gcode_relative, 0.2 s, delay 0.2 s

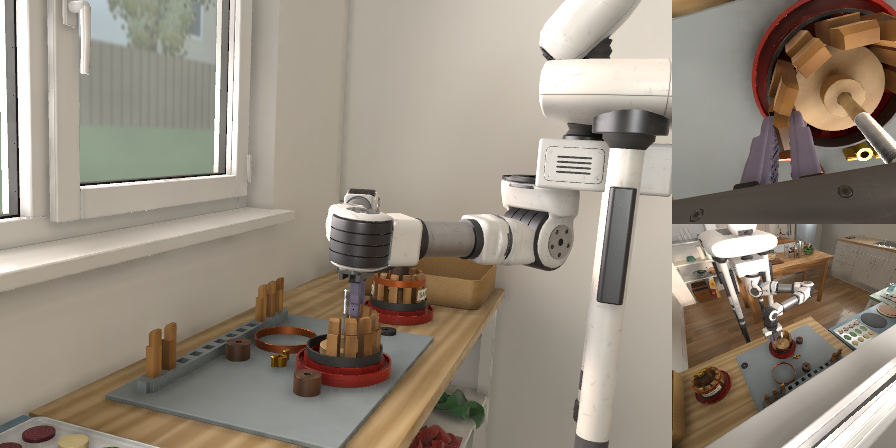R 593 -64 124, 0 0 -100, 0 100 0, 11. Base. Camera 147 1206 494, 36 -92 -14, -93 -37 5

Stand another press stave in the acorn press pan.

G91 G1 X0.1 Y0.0 Z0.4 A0.0 B0.1 C0.0 S25.1
